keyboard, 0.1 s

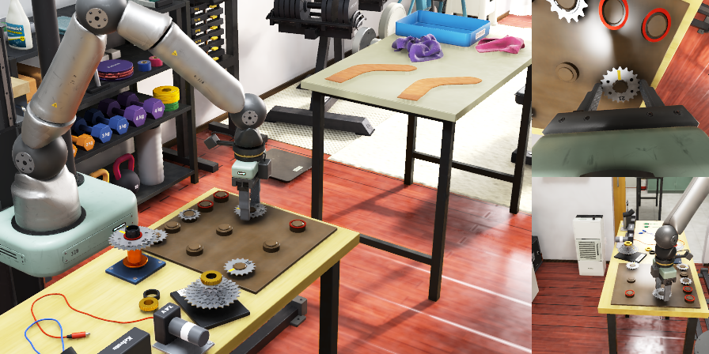R -44 879 1672, 0 100 0, 26 0 96, 69. Camera 900, -1 43 90, 100 1 0

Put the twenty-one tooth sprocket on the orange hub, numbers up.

> r1 x10
